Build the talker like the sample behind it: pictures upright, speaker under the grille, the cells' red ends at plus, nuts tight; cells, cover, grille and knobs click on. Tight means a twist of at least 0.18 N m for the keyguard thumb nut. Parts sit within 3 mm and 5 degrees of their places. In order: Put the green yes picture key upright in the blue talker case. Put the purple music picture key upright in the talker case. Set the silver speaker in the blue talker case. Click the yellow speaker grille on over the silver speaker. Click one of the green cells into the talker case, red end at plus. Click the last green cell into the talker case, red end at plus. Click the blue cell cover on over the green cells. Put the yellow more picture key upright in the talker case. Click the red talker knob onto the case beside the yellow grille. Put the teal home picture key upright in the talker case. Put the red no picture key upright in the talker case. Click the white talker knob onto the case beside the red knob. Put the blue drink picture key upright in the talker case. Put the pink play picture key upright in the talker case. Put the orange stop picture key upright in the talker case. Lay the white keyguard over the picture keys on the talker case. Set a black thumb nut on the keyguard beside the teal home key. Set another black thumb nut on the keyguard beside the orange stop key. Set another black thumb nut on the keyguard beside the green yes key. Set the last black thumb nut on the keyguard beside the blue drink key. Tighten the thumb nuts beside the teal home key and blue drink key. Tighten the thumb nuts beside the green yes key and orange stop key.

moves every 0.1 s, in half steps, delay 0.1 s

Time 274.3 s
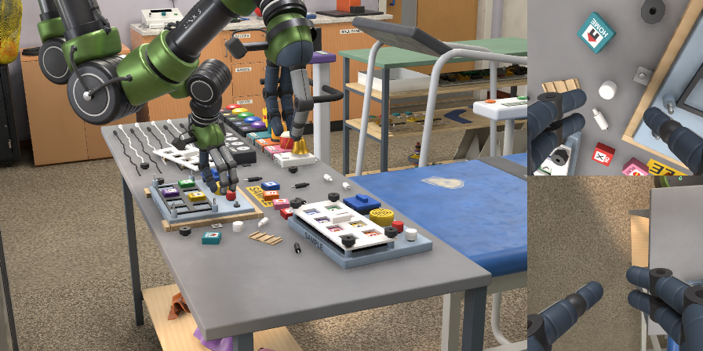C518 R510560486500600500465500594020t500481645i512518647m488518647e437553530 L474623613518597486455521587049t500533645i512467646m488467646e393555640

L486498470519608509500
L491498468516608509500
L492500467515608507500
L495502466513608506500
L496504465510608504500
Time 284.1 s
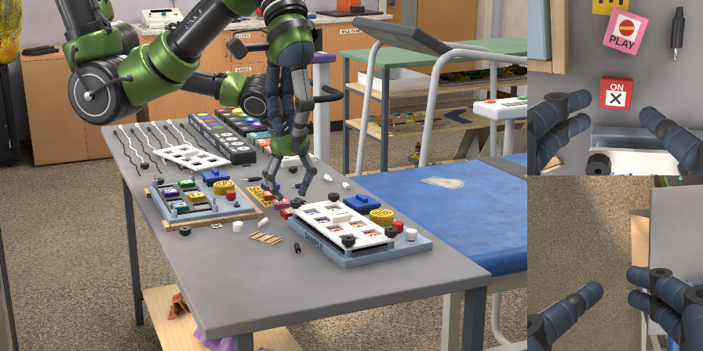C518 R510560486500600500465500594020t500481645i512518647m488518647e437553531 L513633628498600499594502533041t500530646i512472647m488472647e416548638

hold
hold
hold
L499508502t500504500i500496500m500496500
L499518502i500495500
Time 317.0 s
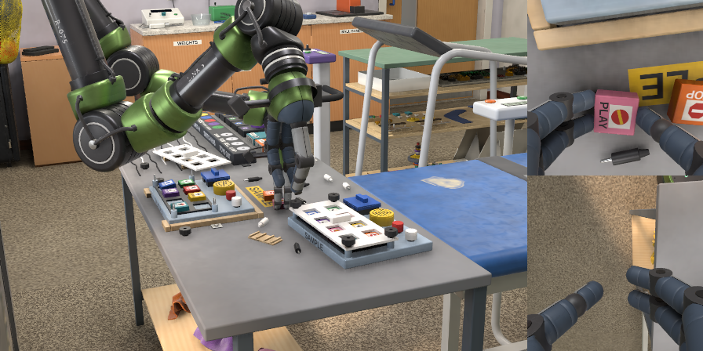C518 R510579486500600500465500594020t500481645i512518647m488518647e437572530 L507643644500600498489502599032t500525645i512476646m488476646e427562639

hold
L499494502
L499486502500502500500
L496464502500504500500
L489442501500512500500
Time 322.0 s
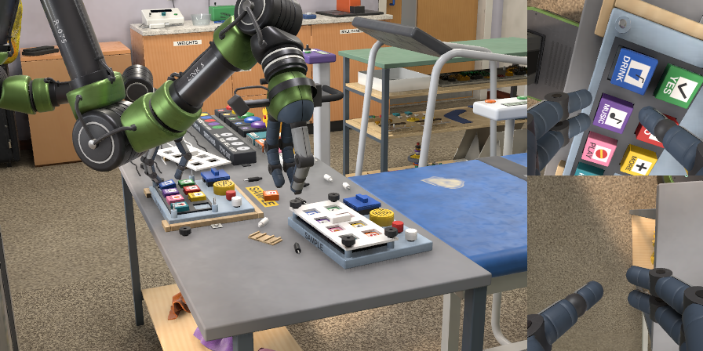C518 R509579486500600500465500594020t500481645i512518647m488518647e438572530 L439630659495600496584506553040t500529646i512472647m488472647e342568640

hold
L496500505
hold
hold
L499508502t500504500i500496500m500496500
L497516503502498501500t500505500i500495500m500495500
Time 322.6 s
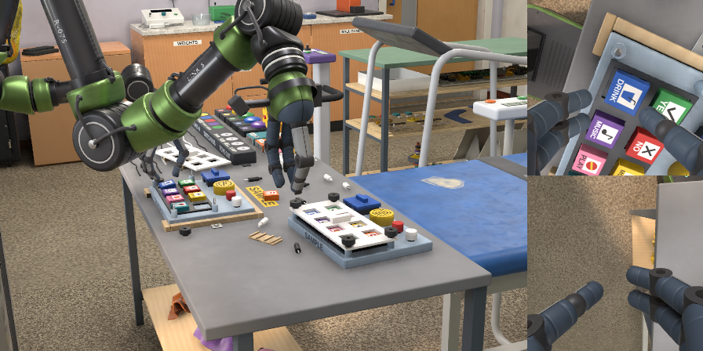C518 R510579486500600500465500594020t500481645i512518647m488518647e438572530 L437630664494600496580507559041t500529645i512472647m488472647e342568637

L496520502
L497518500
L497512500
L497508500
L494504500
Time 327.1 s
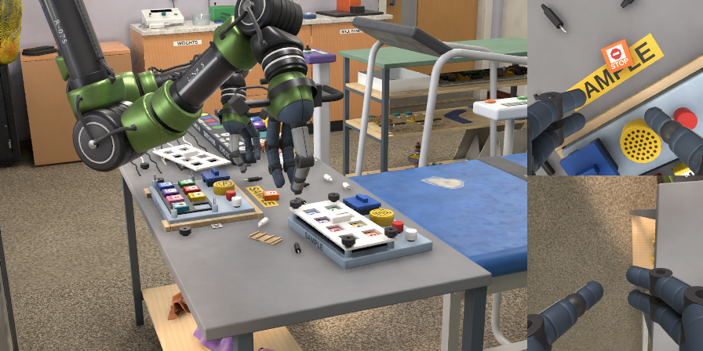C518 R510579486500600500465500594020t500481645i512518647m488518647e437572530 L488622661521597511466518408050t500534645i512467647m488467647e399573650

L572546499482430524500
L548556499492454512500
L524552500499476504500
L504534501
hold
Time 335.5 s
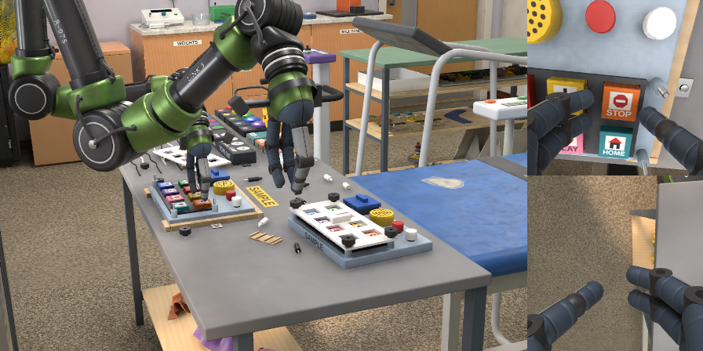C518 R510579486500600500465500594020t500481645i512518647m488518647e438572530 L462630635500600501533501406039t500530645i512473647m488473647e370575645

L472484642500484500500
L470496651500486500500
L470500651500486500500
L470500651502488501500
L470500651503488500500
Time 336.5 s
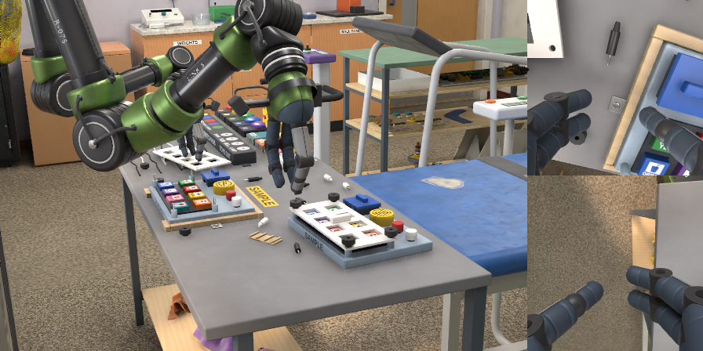C518 R510579486500600500465500594020t500481645i512518647m488518647e438572530 L452626698500600500551500414041t500530645i512472647m488472647e383575651

L470498651500492500500
L471500650502492501500
L469500645502494501500
L472500630503494500500
L477502609
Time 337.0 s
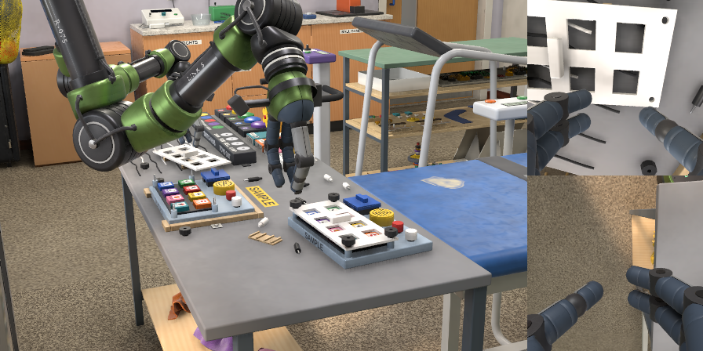C518 R509579487500600500465500594020t500481645i512518647m488518647e438572530 L446626732500600499557500418041t500530645i512472647m488472647e393571671

L484514571
L491522537
L495520512
L499510502500498500500
hold
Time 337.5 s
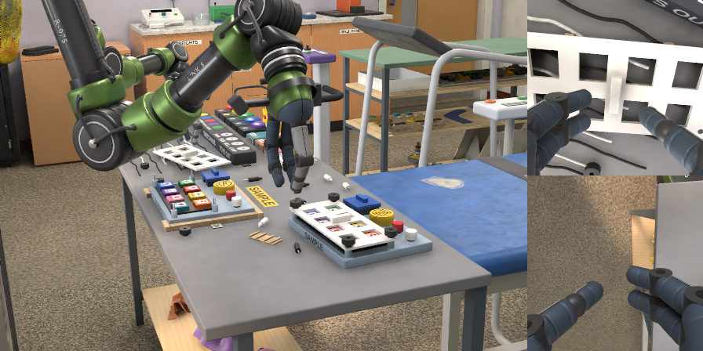C518 R509579487500600500465500594020t500481645i512518647m488518647e437572530 L444630747500600500558500419041t500530645i512472647m488472647e397566684

L498498499500500500500
hold
L498500499t500496500i500504500m500505500
L498508499t500495500i500505500
L500518497i500505500m500506500
L500526497t500495500i500505500m500504500
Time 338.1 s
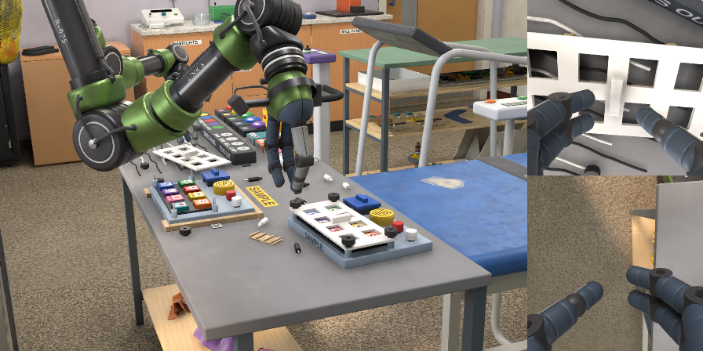C518 R509579487500600500465500594020t500481645i512518647m488518647e437572530 L444631747500600500558500419034t500526645i512475647m488475647e397566684

L500530500t500497499i500502499m500503499
L498530499t500498500i500502500m500502500
L498528499t500498499i500502499m500503499
L498522499t500500501i500501500m500501500
L498516499t500498500i500502500m500502500
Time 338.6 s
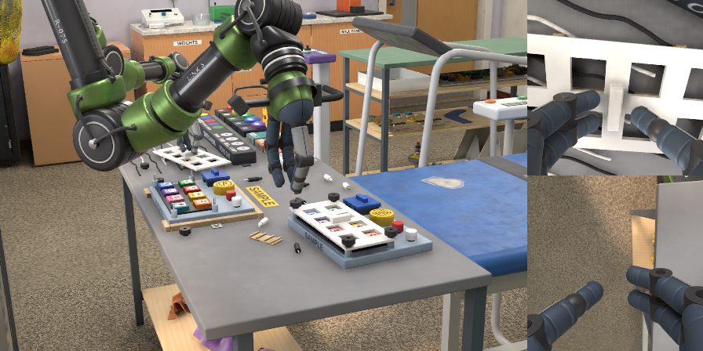C518 R509579487500600500465500594020t500481645i512518647m488518647e437572530 L444638747500600500558500419026t500522645i512479646m488480646e397565685

Lt500501501i500499501m500499501
Lt500500501i500500501m500499500
Lt500501500m500499500
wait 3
Li500500499
hold
L500498497
hold
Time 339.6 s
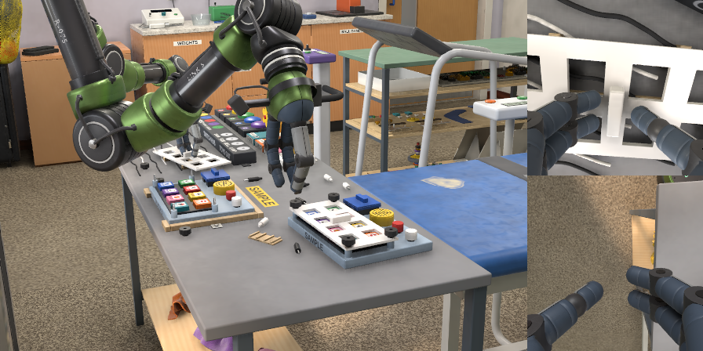C518 R509579487500600500465500594020t500481645i512518647m488518647e437572530 L444639747500600500558500419026t500522645i512479646m488479647e397565685

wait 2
Lt500496500i500503500m500504500
Lm500505500
Lt500496500i500504500
Lt500496500i500504500m500505500
Lt500496500m500505500
Lt500496500i500504500m500505500
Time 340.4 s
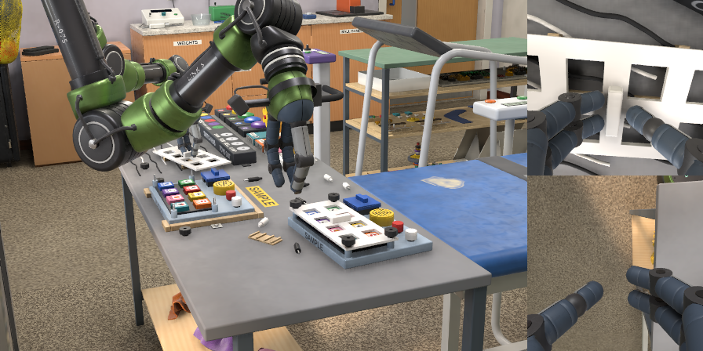C518 R509579487500600500465500594020t500481645i512518647m488518647e437572530 L444639747500600500558500419017t500518645i512483646m488484647e397565685

Lt500496500i500504500m500501500
L498500499t500496501m500499500
Lt500501500i500504501
Lt500497499i500502500m500504499
Lt500489494i500508496m500510496
Lt500481491i500513494m500516494
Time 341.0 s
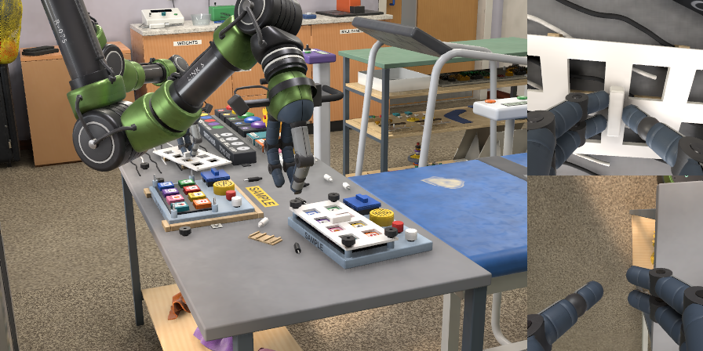C518 R509579487500600500465500594020t500481645i512518647m488518647e437572530 L444639747500600500558500419010t500514646i512487647m488487647e397565685

Lt500480490i500515493m500516493
hold
hold
L498494499
L498492499
L498486499
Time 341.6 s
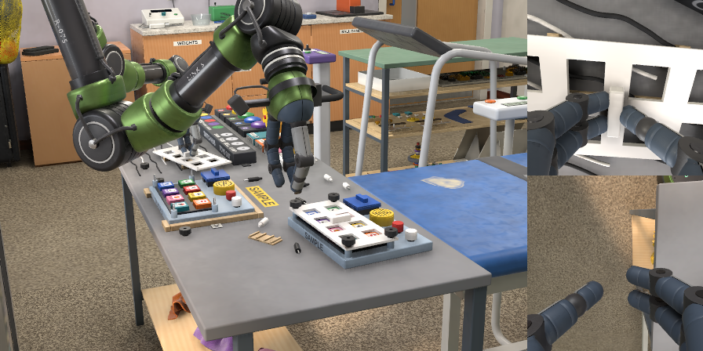C518 R509579487500600500465500594020t500481645i512518647m488518647e437572530 L444639747500600500558500419006t500512644i512488646m488489646e397565685

L498484499
L498480499
L498480499
L498484499
hold
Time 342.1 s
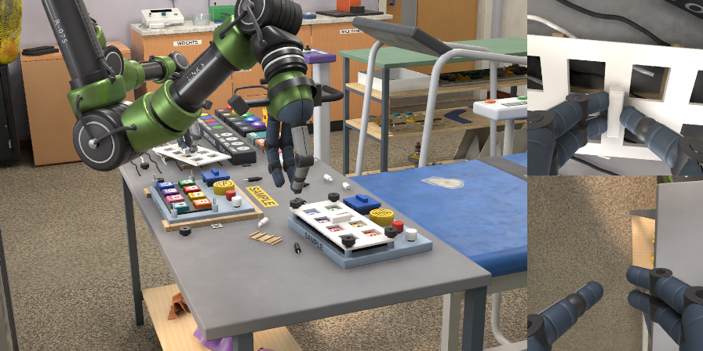C518 R509579487500600500465500594020t500481645i512518647m488518647e437572530 L444636747500600500558500419006t500512644i512488646m488489646e397565684

hold
hold
L498472493500498500500
L500450479
L504442437500496500500
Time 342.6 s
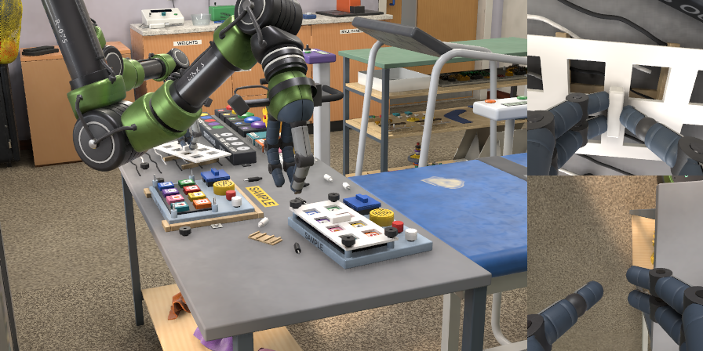C518 R509579487500600500465500594020t500481645i512518647m488518647e437572530 L444634747500600500559500419006t500512644i512488646m488489646e397566684

L508454393500496500500
L510470358
L511482343
L513490339500502500500
L514494340498506499500
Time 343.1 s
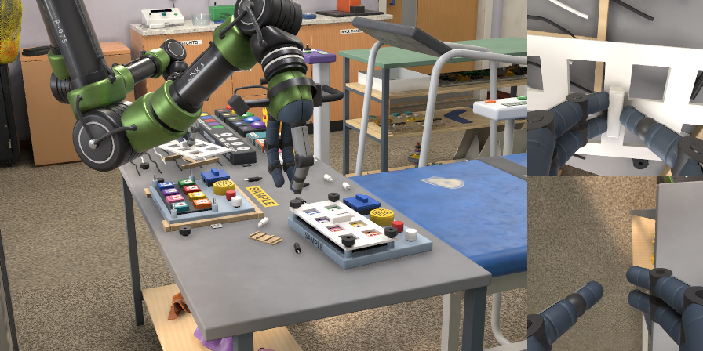C518 R509579486500600500465500594020t500481645i512518647m488518647e437572530 L445625721500600501560501420006t500512644i512488646m488488646e390573664

L513496342498510499500
L511496340497514500500
L511496340497518500500t500482492i500516493
L511494340498522499500
L511494343498524499500
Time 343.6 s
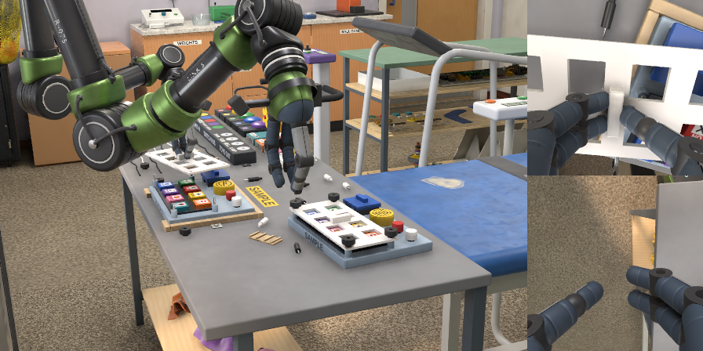C518 R509579486500600500465500594020t500481645i512518647m488518647e438572530 L448624685499600500553501415006t500512644i512488646m488489646e376576643

L510496345500528500500
L510496358502528501500
L510498379502528501500
L507508416500520500500
L502516452500514500500
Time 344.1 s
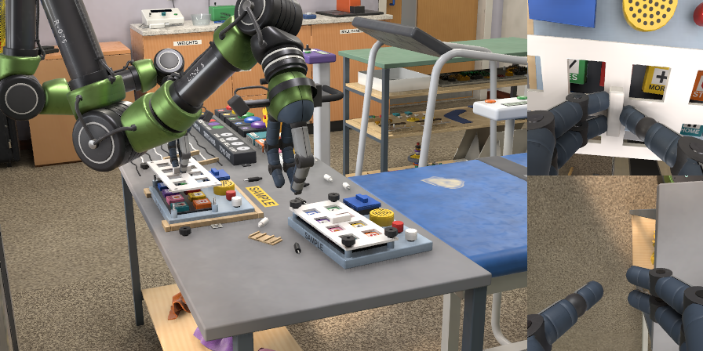C518 R509579486500600500465500594020t500481645i512518647m488518647e438572530 L449623653499600503534503406006t500512644i512488646m488488646e363574639

L501516480
hold
L500502500
hold
hold
hold
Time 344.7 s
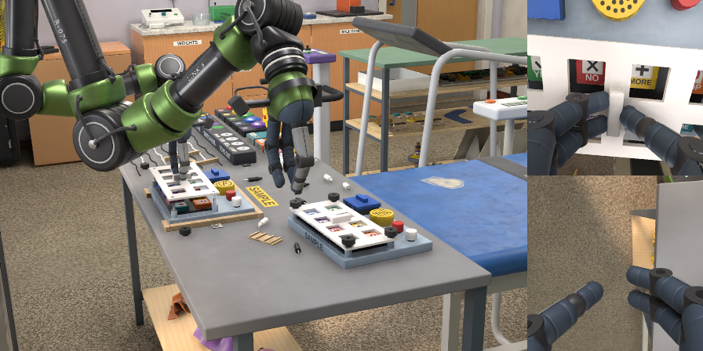C518 R510579486500600500465500594020t500481645i512518647m488518647e438572530 L449626649499600503530503405006t500512644i512488646m488488646e362574641

hold
L499498502
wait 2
L497506503
L497512503
L497516503
L499518502501498498500
L499518502
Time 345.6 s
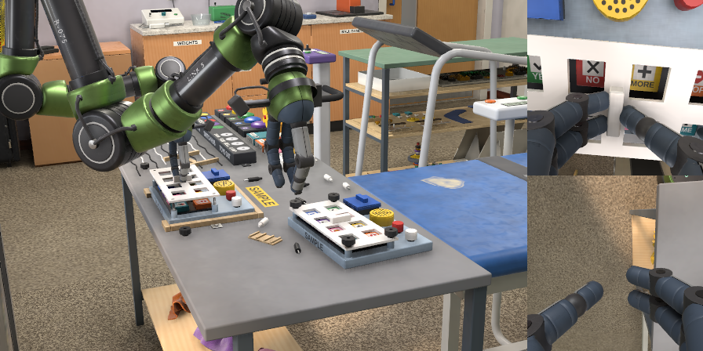C518 R510579486500600500465500594020t500481645i512518647m488518647e438572530 L449627650499600502530503405006t500512644i512488646m488488646e362574640

L499518502
L499516502
L499514502
L499510502
L499506502
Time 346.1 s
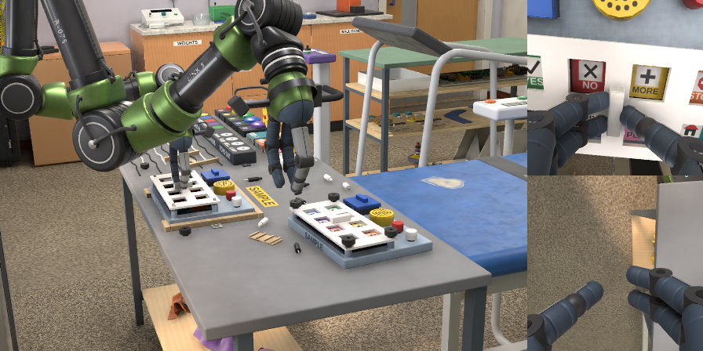C518 R509579486500600500465500594020t500481645i512518647m488518647e438572530 L450631650499600503531503405006t500512644i512488646m488489646e362574640

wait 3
Lt500491496i500509496m500508497
L497498500t500500499i500501500m500501500
Lt500502500i500499500m500499500
L499492502t500502500i500497500m500497500
L505476507497504500500t500503500i500496500m500496500
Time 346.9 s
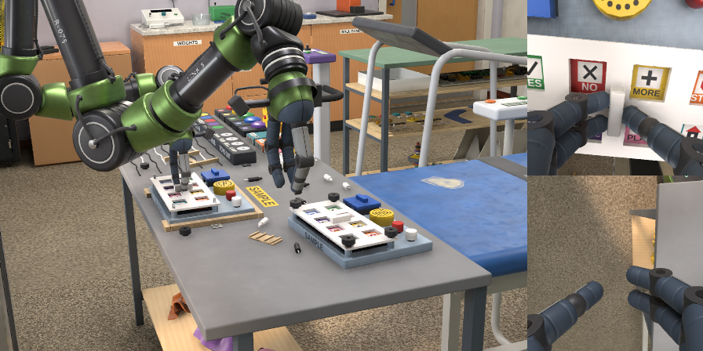C518 R510579486500600500465500594020t500481645i512518647m488518647e438572530 L450632650499600503531503405010t500514645i512487646m488487647e362574640

L515460516498510499500t500508500i500492500m500492500
L546462548501534496500t500513500i500488500m500488500
L577476580506558490500t500511501
L595490595519580482500m500493500
L596498594532590472500
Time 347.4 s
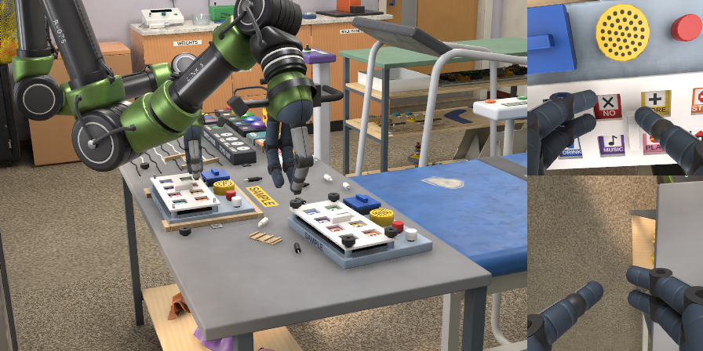C518 R509579486500600500466500594020t500481645i512518647m488518647e438572530 L459626659504600504508504400034t500527645i512475646m488475646e372575643

L587500580540594469500
L579500571545596470500
L571500562547598477500i500499500
L566500555546600484500
L560498550542602494500
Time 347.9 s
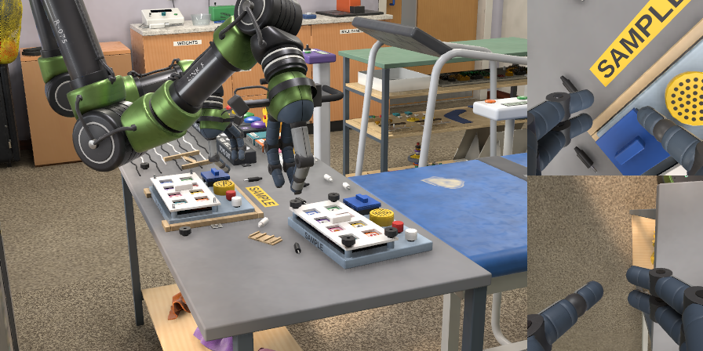C518 R509579486500600500465500594020t500481645i512518647m488518647e437572530 L479626676535592519445537425038t500528646i512473646m488473647e388575649

L554498547540604503500
L544498544536604513500
L535498539533604520500
L528498535528604529500
L524496534522602535500
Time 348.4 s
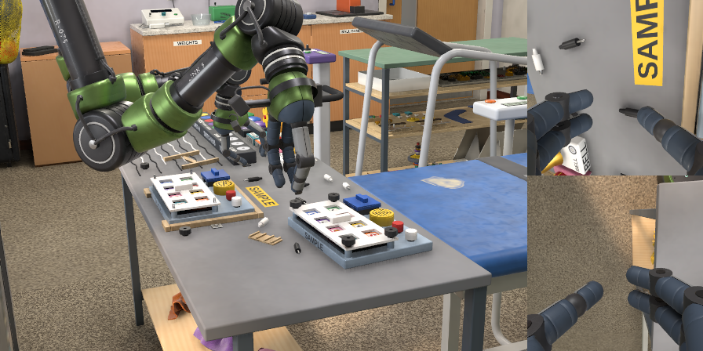C518 R510579486500600500465500594020t500481645i512518647m488518647e437572530 L491626685544589512410544498038t500528646i512473646m488473647e399573652

L522496535520602538500
L521496537516602540500
L524496539514604539500
L528496541512604535500
L536498541509606529500
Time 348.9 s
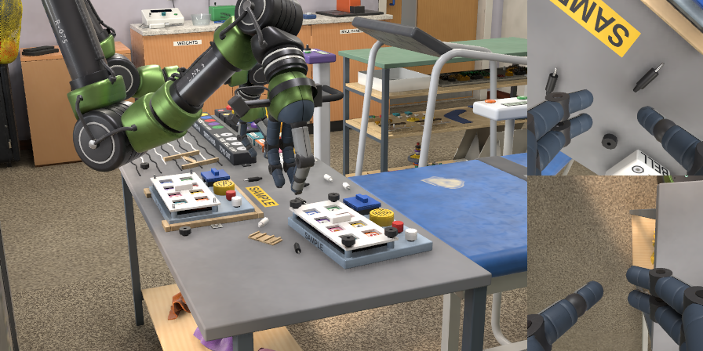C518 R510579486500600500465500594020t500481645i512518647m488518647e437572530 L497626693520598499430515570038t500528646i512473646m488473647e413568656

L543498542507608525500
L549498548507610519500
L555498553505610515500
L558500555505610510500
L559504557503608505500
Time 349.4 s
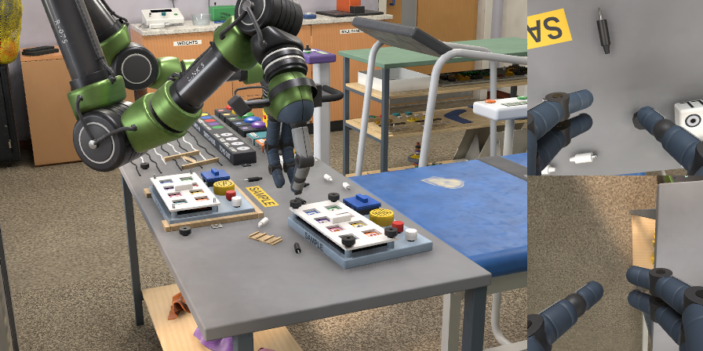C518 R510579486500600500465500594020t500481645i512518647m488518647e437572530 L506626702501600496496504600038t500528646i512473646m488473647e424563660

L550516552501600498500
L541524544500586497500
L523534528500558494500
L511536515498534496500
L502528504
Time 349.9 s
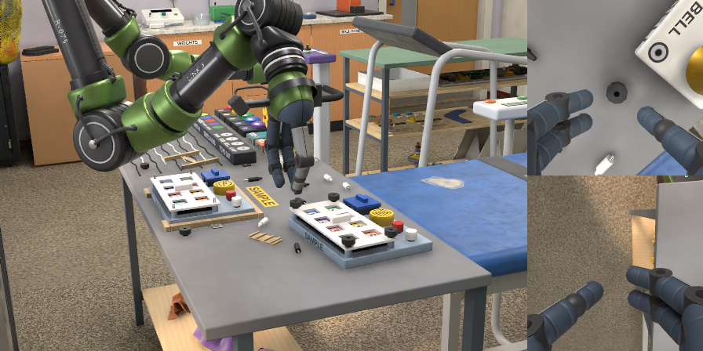C518 R510579486500600500465500594020t500481645i512518647m488518647e437572530 L517631712497600498564503577038t500528646i512473646m488473647e429558666

L500512500
hold
hold
hold
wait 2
L497508500
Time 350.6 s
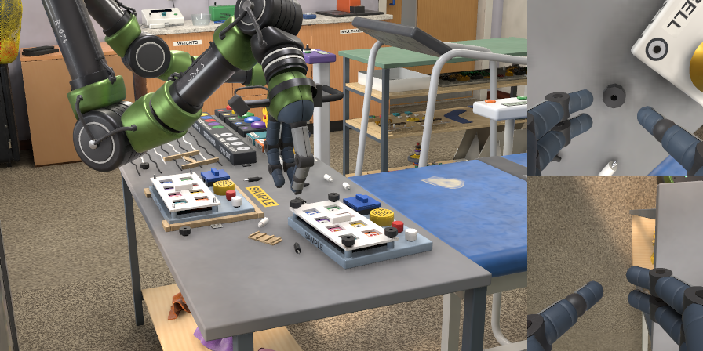C518 R509579486500600500465500594020t500481645i512518647m488518647e437572530 L518634712498600498567503575038t500528646i512473646m488473647e430558667

L497518500
L497526500
L497530500
L497530500
L497528500
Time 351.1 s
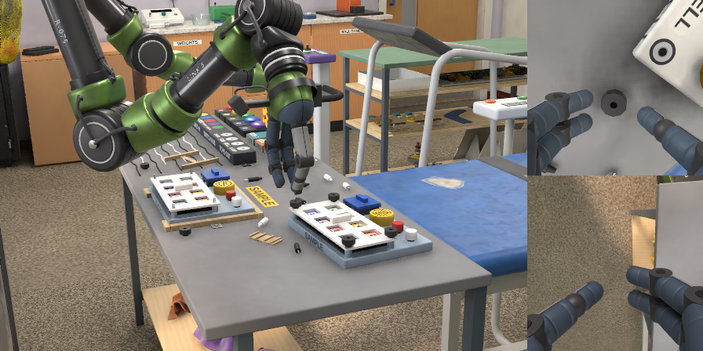C518 R510579486500600500465500594020t500481645i512518647m488518647e437572530 L518639712497600498566503575038t500528646i512473646m488473647e431557668

L497520500
L497514500
L497508500
hold
hold
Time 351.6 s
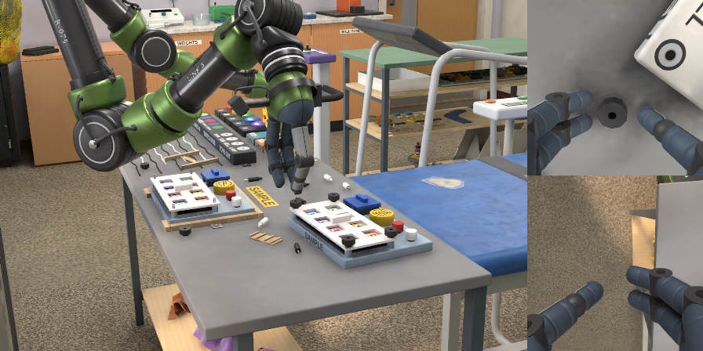C518 R510579486500600500465500594020t500481645i512518647m488518647e437572530 L518643712497600498566503575038t500528646i512473646m488473647e433555669

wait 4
L497496500
hold
hold
hold
Lt500495500i500504500m500504500
L497496500m500505500
L497498500t500495500i500504500m500505500
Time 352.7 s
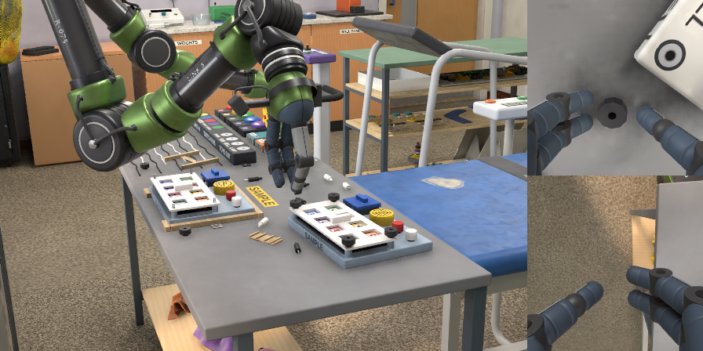C518 R510579486500600500465500594020t500481645i512518647m488518647e437572530 L518643712498600498566503575034t500526646i512474646m488475647e433555669

L497500500t500495500i500504500m500505500
Lt500495500i500504500m500505500
Lt500495500i500504500m500505500
Lt500495500i500504500m500505500
Lt500494500i500504500m500505500
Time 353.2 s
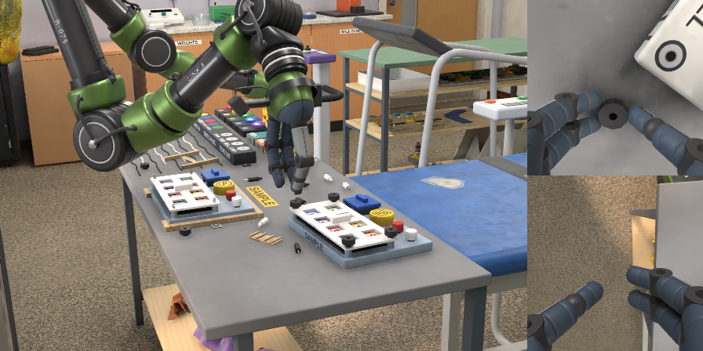C518 R510579486500600500465500594020t500481645i512518647m488518647e437572530 L518643712498600498566503575021t500519646i512480646m488482647e433555669

Lt500500499i500504501m500500499
Lt500501499i500504500m500500499
Lt500496499i500500499m500503499
Lt500492498i500501499m500506499
Lm500505499
